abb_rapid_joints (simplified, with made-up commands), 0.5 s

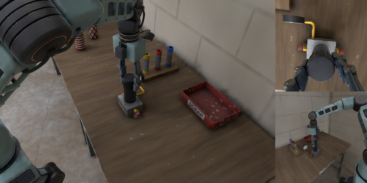R joints 58 42 72 100 -42 71 -158, 506 -73 142, 0 0 -100, 5 -100 0, 52. Torso joints 298. Base. Camera 85 -510 662, 53 50 -68, 70 -72 2
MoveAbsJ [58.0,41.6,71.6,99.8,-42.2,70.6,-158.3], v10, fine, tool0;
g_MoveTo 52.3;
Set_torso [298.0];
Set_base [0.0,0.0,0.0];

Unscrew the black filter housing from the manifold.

MoveAbsJ [57.9,41.7,71.5,99.8,-42.2,70.6,-158.5], v10, fine, tool0;
g_MoveTo 67.5;
Set_base [-0.2,0.0,0.0];
